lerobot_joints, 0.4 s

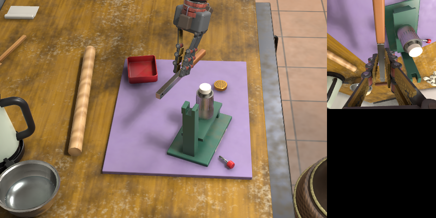R joints -18 27 23 70 23 47 -59, 728 309 217, 16 35 -92, -89 45 1, 14. Torso joints 248. Camera 576 1534 1224, 12 -72 -69, -99 -14 -3
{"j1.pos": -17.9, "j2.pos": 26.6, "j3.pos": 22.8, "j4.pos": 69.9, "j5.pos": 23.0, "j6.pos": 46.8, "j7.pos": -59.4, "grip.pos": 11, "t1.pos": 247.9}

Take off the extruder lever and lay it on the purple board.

{"j1.pos": -17.0, "j2.pos": 31.8, "j3.pos": 25.8, "j4.pos": 69.1, "j5.pos": 22.8, "j6.pos": 36.3, "j7.pos": -52.1, "grip.pos": 5, "t1.pos": 247.9}
